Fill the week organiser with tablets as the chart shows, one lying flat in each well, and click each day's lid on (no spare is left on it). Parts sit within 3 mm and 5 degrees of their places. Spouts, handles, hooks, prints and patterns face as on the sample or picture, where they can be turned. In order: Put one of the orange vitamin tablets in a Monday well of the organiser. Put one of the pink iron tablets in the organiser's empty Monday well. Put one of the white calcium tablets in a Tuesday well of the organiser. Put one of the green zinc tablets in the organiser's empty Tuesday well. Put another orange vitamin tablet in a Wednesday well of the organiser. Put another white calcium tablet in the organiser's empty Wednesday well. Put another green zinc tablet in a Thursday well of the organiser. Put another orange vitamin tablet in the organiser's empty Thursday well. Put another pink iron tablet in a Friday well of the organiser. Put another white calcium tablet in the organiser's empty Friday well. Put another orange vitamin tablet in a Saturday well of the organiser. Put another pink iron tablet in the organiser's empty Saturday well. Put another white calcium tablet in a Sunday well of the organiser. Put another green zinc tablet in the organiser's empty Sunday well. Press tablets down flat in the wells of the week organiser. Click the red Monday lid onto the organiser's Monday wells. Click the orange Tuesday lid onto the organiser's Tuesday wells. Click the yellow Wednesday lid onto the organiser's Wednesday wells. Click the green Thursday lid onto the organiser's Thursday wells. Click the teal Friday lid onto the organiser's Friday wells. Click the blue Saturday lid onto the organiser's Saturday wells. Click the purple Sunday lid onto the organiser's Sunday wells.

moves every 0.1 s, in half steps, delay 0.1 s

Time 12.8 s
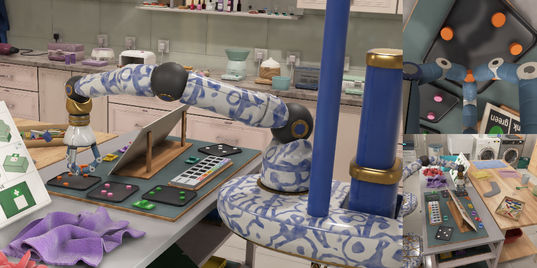C515 R418640647499600500524500597009t500487631i511506631m489506631e482560601

R603490454499468497500
R602492456501468498500
R603492458501470498500
R603492466499470497500e563442465
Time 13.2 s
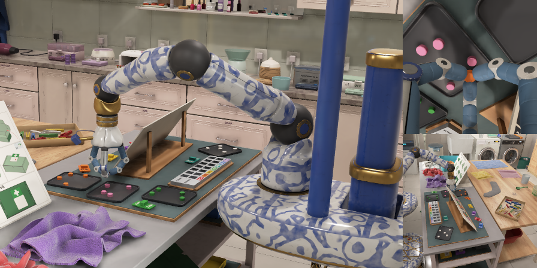C515 R439638638499600500501500600009t500487631i511506631m489506631e495544586

R607494476499470497500
R605498498501470498500
R599500526501470498500
R592504552499470497500
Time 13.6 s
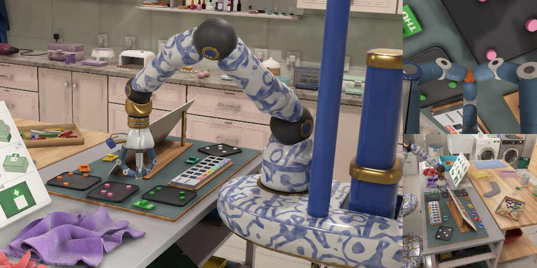C515 R461637633499600500480500598009t500487631i511506631m489506631e508531582

R584506568499470497500e509468552
R575508577500470500500e502478557
R565508579500470500500
R557508572501474498500
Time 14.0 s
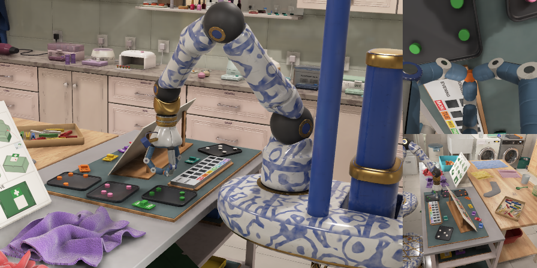C515 R480638646499600499458500591009t500487631i511506631m489506631e512524593

R547508561503480499500
R534512543502486501500
R520514526500492500500
R510512512501496498500
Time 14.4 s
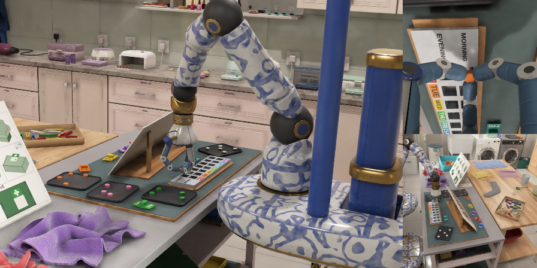C515 R490640659499600500445500583009t500487631i511506631m489506631e512521605

hold
hold
R500500500500500500500
hold
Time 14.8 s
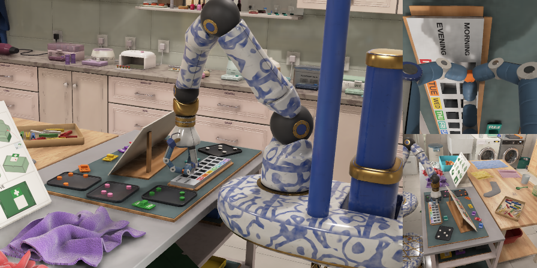C515 R491642661500600500443500582009t500487631i511506631m489506631e510522606

hold
R504506497
R505514496
R504514497
R500510500
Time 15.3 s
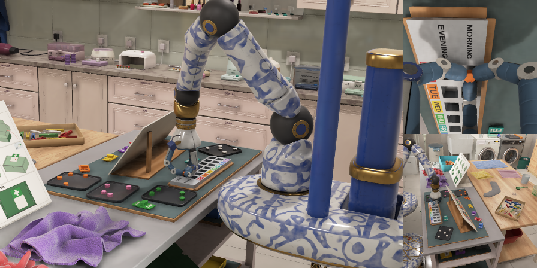C515 R492643660500600500443500582009t500487631i511506631m489506631e510522607

R500506500
hold
hold
R500500500
hold
hold
hold
R500500500
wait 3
Rt500504497i494496496m506496496
Rt500501499i498499499m502499499
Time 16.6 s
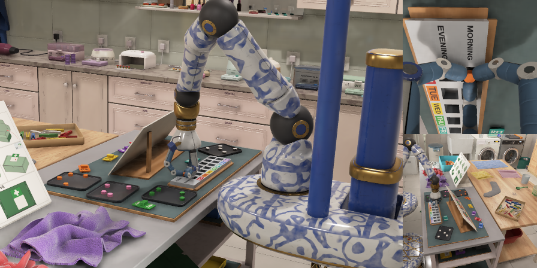C515 R492644660500600500443500582009t500487631i511506631m489506631e509523607

Rt500499500i501500500m499500500
Rt500499500i501501500m499501500
Rt500498500i502501500m498501500
Rt500498500i502501500m498501500
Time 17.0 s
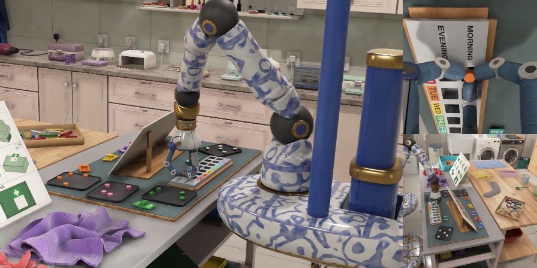C515 R492644660500600500443500582012t500486631i512507631m488507631e510523607

Rt500496500i503502500m496502500
Rt500496500i503502500m496502500
Ri503502500
Rt500498500m498502500
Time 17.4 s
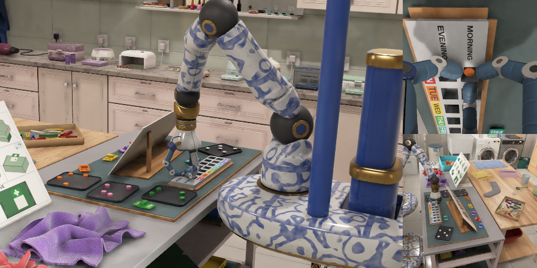C515 R492644660500600500443500582019t500482631i515509631m485509631e510523607

hold
Rt500500501i499500500m499501501
Rt500501500i499500500
Rm500500501
R498498499t500501500
R497486494
R488476480m501499500
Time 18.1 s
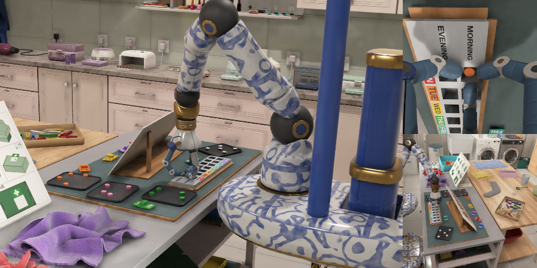C515 R492644660500600500443500582021t500481631i515509631m483510631e510523607

R471474451t500499500i501500501m500499500
R452478423t500499501m500500501
R443482410t500499501i502500501e520504431
R440488408t500499501i501501501m499501501
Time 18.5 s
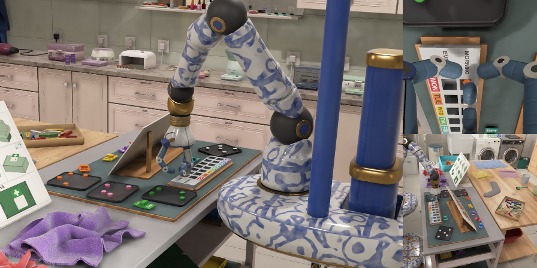C515 R486639651500600500443500582021t500481632i516509631m484509632e515520599

R434490410500500500500i501501501
R430492414
R418496428
R404500446e463544467
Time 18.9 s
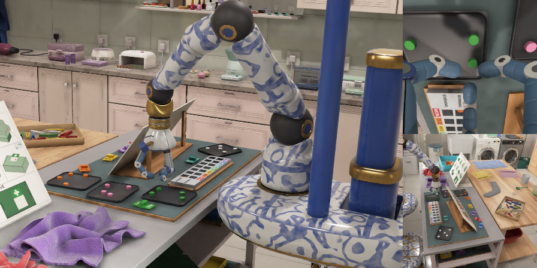C515 R472637631500600501443500582023t500480632i517510632m483510632e517523586

R397502469
R397504485
R412508495
R431512498499500502500
